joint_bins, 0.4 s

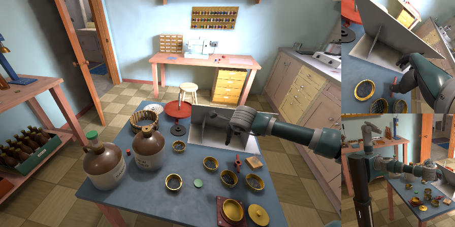R joints 89 88 -100 111 -132 70 -99, 474 -464 185, 1 0 -100, 69 -72 0, 62, tips 15 8 124, 24 85 125, 7 85 125, -10 40 66, -22 39 60. Torso joints 704. Base. Camera 133 -38 680, 75 -29 -60, -37 -93 0

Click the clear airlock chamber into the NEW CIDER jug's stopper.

111 155 121 110 123 88 118 164 128 128 128 128 128 128 128 128 128 128 128 128 128 128 128 127 128 128 128
